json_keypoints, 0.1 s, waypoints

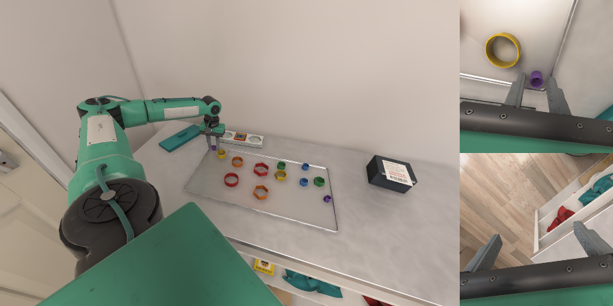R 430 -444 266, 0 0 -100, 0 100 0, 110. L 492 608 30, 0 0 -100, -55 84 0, 32. Base. Head 48 41. Camera 110 63 553, 51 56 -65, 74 -67 0
{"right": {"points": [430.3, -443.9, 385.6, 430.0, -508.9, 265.6, 430.0, -378.9, 265.6]}, "left": {"points": [492.8, 608.0, 150.1, 477.9, 629.6, 30.2, 506.5, 585.9, 30.1]}, "base": [0.0, 0.0, 0.000], "head": [0.836, 0.712]}

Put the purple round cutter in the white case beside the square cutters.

{"right": {"points": [430.5, -444.7, 385.0, 430.3, -509.7, 265.0, 430.3, -379.7, 265.0]}, "left": {"points": [492.2, 608.2, 150.0, 482.2, 622.8, 30.0, 501.7, 593.5, 30.0]}, "base": [0.2, -0.4, -0.001], "head": [0.822, 0.712]}
